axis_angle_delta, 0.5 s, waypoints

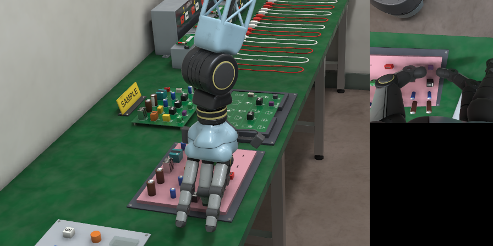R 452 414 18, -1 5 -100, -20 98 5, 20, tips 0 -23 158, 30 125 156, 0 21 160, -30 125 157. Camera -109 1329 736, 50 -74 -45, -85 -52 -9

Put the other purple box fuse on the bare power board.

position: -0.2 0.0 -1.4; rotation: -0.86 -0.05 -0.50 0.7; gripper: 2.0; thumb: 0.0 0.0 0.0; index: 0.0 0.0 0.0; middle: 0.0 -0.1 0.0; ring: 0.0 0.0 0.0
